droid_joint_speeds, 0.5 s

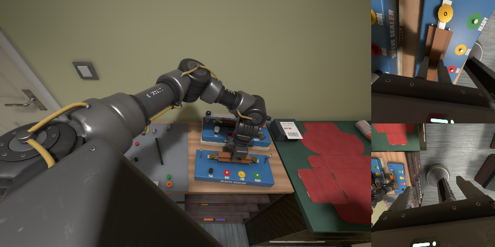R joints 153 42 -119 130 -75 44 -151, 371 -290 1365, 0 0 -100, -61 -79 0, 110. L joints 80 11 -110 75 -66 -4 -81, 549 120 938, 0 0 -100, -83 -56 0, 22. Torso joints 907. Head 40 49. Camera 111 49 1600, 51 42 -75, 64 -77 0

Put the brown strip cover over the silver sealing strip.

[0.00, 0.00, 0.00, 0.00, 0.00, 0.00, 0.00, 0.00, -0.01, 0.00, -0.01, -0.01, 0.01, 0.00, -0.01, 0.86, 0.000, 0.00, 0.00]
